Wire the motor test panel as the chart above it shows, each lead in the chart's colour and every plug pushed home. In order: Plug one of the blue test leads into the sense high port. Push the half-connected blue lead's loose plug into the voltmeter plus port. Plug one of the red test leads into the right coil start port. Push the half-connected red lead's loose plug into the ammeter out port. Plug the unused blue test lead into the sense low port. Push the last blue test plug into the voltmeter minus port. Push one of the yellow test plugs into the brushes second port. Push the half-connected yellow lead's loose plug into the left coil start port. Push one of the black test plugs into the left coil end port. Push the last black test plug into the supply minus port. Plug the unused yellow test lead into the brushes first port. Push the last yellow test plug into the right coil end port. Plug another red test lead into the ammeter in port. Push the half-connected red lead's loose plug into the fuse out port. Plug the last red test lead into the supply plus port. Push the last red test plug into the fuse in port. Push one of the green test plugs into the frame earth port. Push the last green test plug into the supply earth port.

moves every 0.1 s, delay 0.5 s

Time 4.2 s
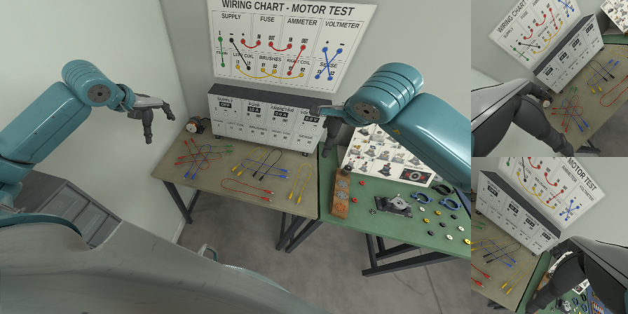C550 R563584338500600500536500593096t515488623i521606624m504606625e605558266 L441591357500600500464500407096t515512623i521394624m504394625e385569286 E521551

hold
B501495501
B503482503
B506467506
B507458507
B507460507
B505471505
B503487503
B504497508
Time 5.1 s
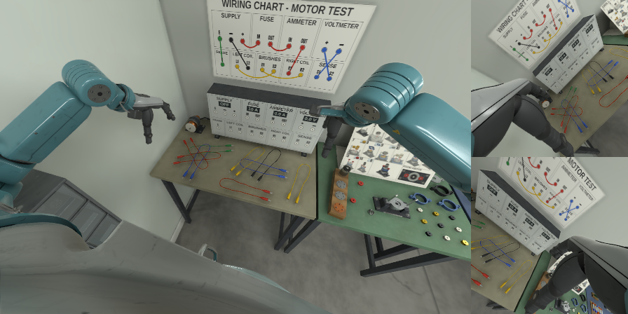C550 R564584338501600500536500593096t515488623i521606624m504606625e607558266 L442592357501600500464500407096t515512623i521394624m504394625e387569285 E521551

B509498521
B516494537
B523490550
B528488560
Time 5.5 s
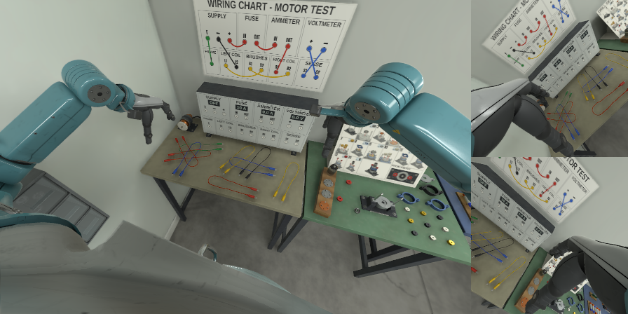C550 R563584339500600500536500593096t515488623i521606624m504606625e603558267 L441591357499600500464500407096t515512623i521394624m504394625e383569286 E521551

B530487566
B532487570
B532487570
B530487566
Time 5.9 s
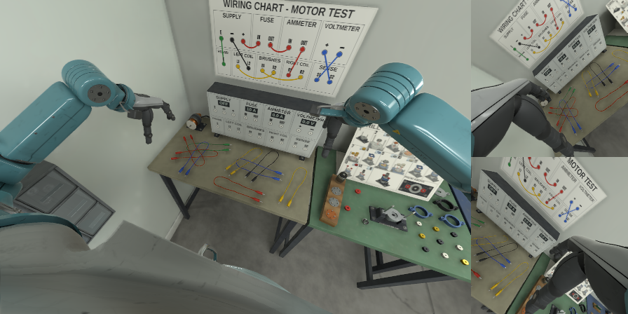C550 R563584339500600500536500593096t515488623i521606624m504606625e605558267 L441591357500600500464500407096t515512623i521394624m504394625e385569286 E521551

B526488558
B521490547
B515493534
B509496520
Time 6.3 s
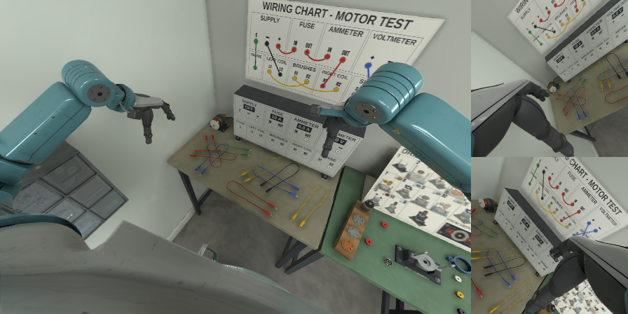C550 R563584338500600500536500593096t515488623i521606624m504606625e605558267 L441591357500600500464500407096t515512623i521394624m504394625e385569286 E521551

hold
hold
hold
hold
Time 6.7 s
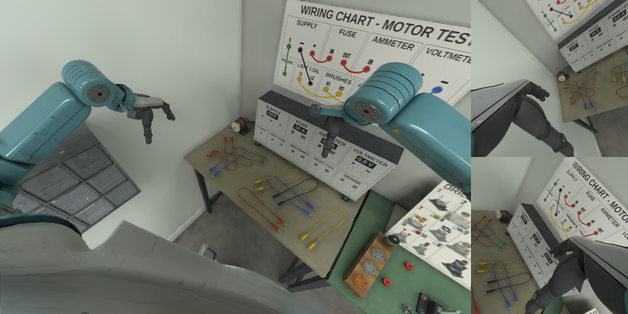C550 R563584338500600500536500593096t515488623i521606624m504606625e605558266 L441591357500600500464500407096t515512623i521394624m504394625e385569285 E521551

hold
hold
Li499500500m500504500
Li498500500m500524497
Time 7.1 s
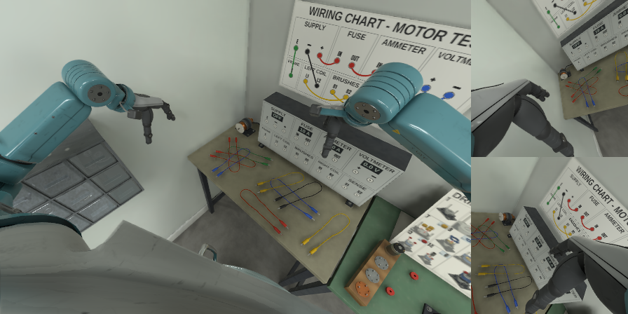C550 R563584339500600500536500593096t515488623i521606624m504606625e605558267 L441591357500600500464500407096t515512623i521394624m504394625e385569286 E521551

Li496500500m500550480
Li495500500m502554456
Lm502532457
Lm502511475
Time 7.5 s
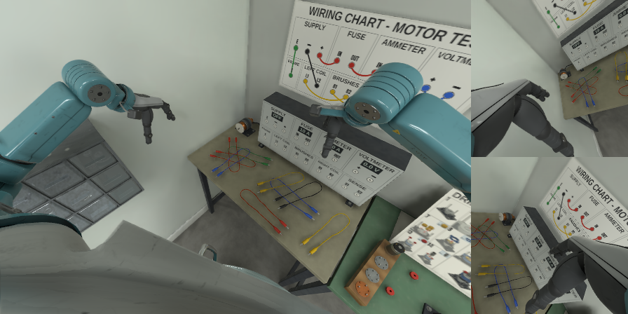C550 R563584338500600500536500593096t515488623i521606624m504606625e605558266 L441591357500600500464500407096t515512623i521394624m504395625e385569286 E521551

hold
Lm500501495
hold
Ri499500500m500496500
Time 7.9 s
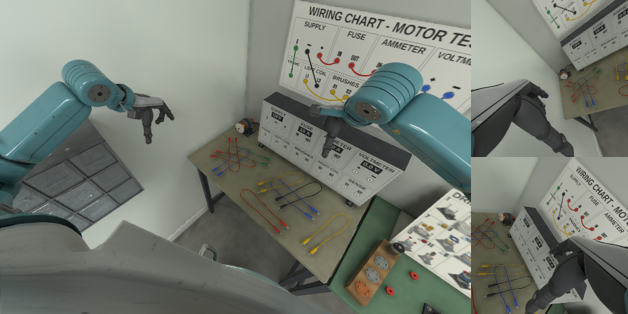C550 R563584338500600500536500593096t515488623i521606624m504606625e605558266 L441591357500600500464500407072t515512623i516396624m506454585e385569286 E521551

Ri497500500m500476497
Ri496500500m501450480
Ri495500500m502446456
Rm501468457
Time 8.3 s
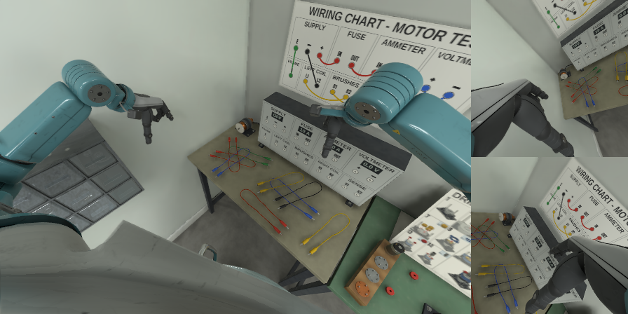C550 R563584338500600500536500593096t515488623i521606624m504606625e605558266 L441591357500600500464500407071t515512623i515396624m506456575e385569286 E521551

Rm501489475
hold
Rm501499495
hold
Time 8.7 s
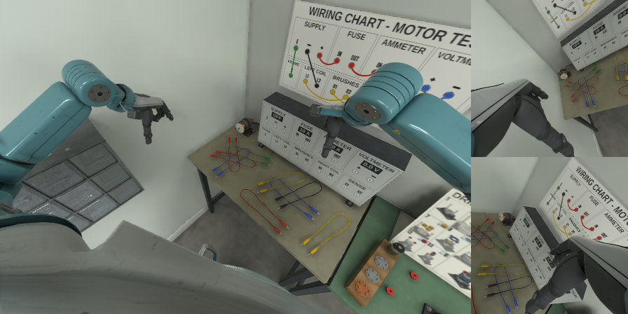C550 R563584338500600500536500593077t515488623i517605624m505555603e605558266 L441591357500600500464500407071t515512623i515396624m506456574e385569286 E521551

Rm500500497
L501502499500502501500e501504499
L504507497501506502500e506511499
L507512496501511503500e510519497
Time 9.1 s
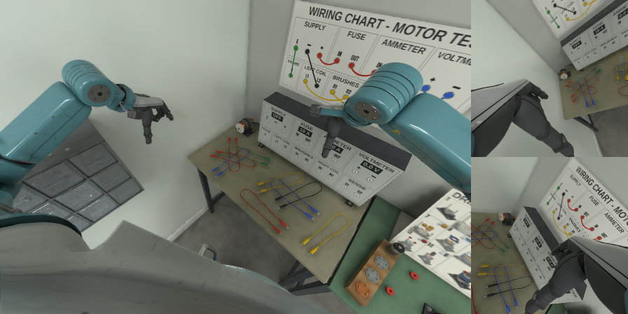C550 R563584338500600500536500593072t515488623i515605624m506544577e605558266 L441591357500600500464500407071t515512623i515396624m506456574e385569286 E521551

L510515494502515505500e516526496
L514518493503519506500e521531495
L518521491504523506500e526535494
L522521491505526506500e531537493
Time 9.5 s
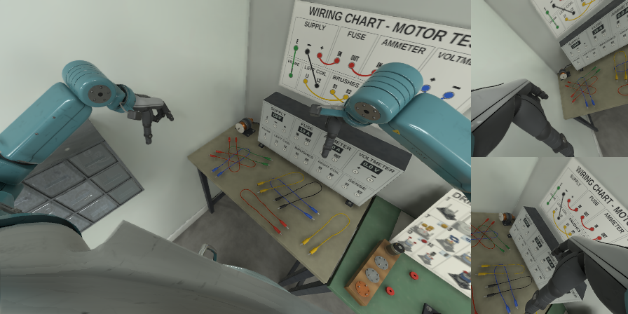C550 R563584338500600500536500593072t515488623i515605624m506544574e605558266 L442593357499600500461500408071t515512623i515396624m506456574e386571285 E521551

L525520490507527506500e536537492
L528519490508527506500e540535491
L530516490509527506500e542531491
L531512491509526505500e542526491
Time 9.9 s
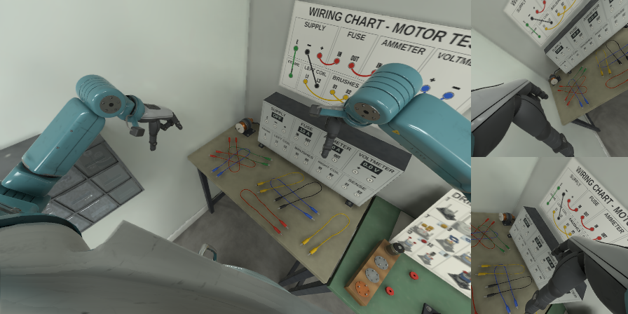C550 R563584338500600500536500593072t515488623i515605624m506544574e605558266 L447600354492599506437499422071t515512623i515396624m506456574e394583283 E521551

L529510491509524504500e539521491
L526507492508520503500e534516491
L521504494507516502500e528512493
L516502496506512501500e521508495
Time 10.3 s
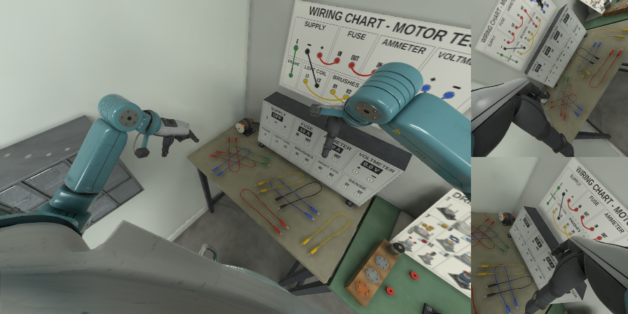C550 R563584338500600500536500593072t515488623i515605624m506544574e605558267 L459608350489597521412500452071t515512623i515396624m506456574e411598280 E521551

L509502498503507500500e512504497
hold
L500500500500500500500
hold
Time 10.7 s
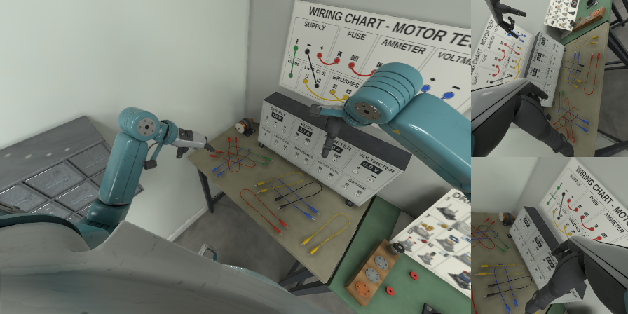C550 R563584338500600500536500593072t515488623i515605624m506544574e605558266 L470611348493593536402500481071t515512623i515396624m506456574e425605276 E521551

hold
hold
hold
R497502499500499502500
R493505499499498504500
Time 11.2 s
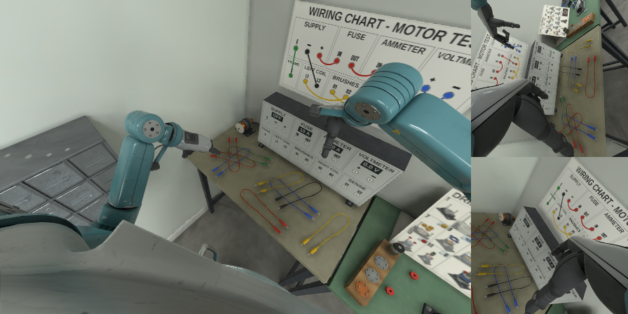C550 R563584338500600500536500593072t515488623i515605624m506544574e605558266 L472611347495592539401500487071t515512623i515396624m506456574e429606275 E521551

R488508497499497507500
R482510496499495511500
R477512494499494515500
R472512492498493518500e502513491
R468512489498493521500e503514490
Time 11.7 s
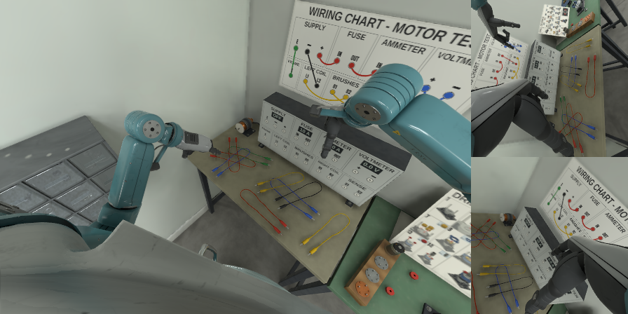C550 R562585338497600500534501594072t515488623i515605624m506544574e605559266 L472611347495592539401500487071t515512623i515396624m506456574e429606275 E521551

R464509487498493525500e503517487
R461505484498494529500e501521485
R460499483498495532500e501522482
R462493481497496535500e501523480
